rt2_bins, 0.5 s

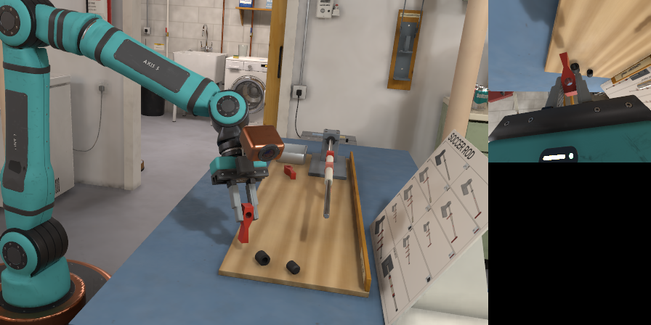R 687 -143 890, 34 -45 -82, 80 60 0, 22. Camera 880 -1003 1264, -22 93 -29, 97 25 6

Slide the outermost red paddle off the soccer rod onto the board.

0 126 128 117 128 128 130 147
